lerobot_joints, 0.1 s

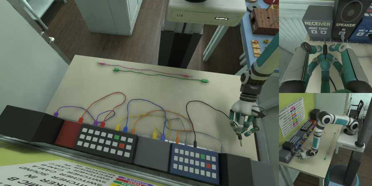R joints -44 62 107 46 -47 134, 588 324 81, 82 5 -58, -42 -62 -66, 22, tips 0 -28 146, 27 -9 147, 6 6 145, 12 -17 93, -9 -4 145. Torso joints 856. Base. Camera 762 -85 735, -39 -15 -91, -21 97 -7
{"j1.pos": -43.8, "j2.pos": 61.7, "j3.pos": 107.2, "j4.pos": 46.3, "j5.pos": -46.8, "j6.pos": 133.9, "grip.pos": 14, "thumb_x.pos": 0.0, "thumb_y.pos": -28.1, "thumb_z.pos": 146.4, "index_x.pos": 27.3, "index_y.pos": -9.2, "index_z.pos": 146.7, "middle_x.pos": 5.9, "middle_y.pos": 6.0, "middle_z.pos": 145.1, "ring_x.pos": 12.0, "ring_y.pos": -16.9, "ring_z.pos": 92.9, "little_x.pos": -8.6, "little_y.pos": -3.7, "little_z.pos": 144.8, "t1.pos": 856.1, "forward.pos": 0.0, "left.pos": 0.0, "turn_left.pos": 0.0}

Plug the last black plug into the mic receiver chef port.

{"j1.pos": -44.4, "j2.pos": 64.5, "j3.pos": 100.5, "j4.pos": 53.2, "j5.pos": -44.9, "j6.pos": 129.1, "grip.pos": 12, "thumb_x.pos": 0.0, "thumb_y.pos": -28.0, "thumb_z.pos": 146.8, "index_x.pos": 27.4, "index_y.pos": -9.1, "index_z.pos": 145.9, "middle_x.pos": -2.9, "middle_y.pos": -1.1, "middle_z.pos": 138.2, "ring_x.pos": 11.9, "ring_y.pos": -16.8, "ring_z.pos": 92.9, "little_x.pos": 0.2, "little_y.pos": 1.7, "little_z.pos": 138.6, "t1.pos": 856.1, "forward.pos": -0.1, "left.pos": -0.2, "turn_left.pos": 0.0}
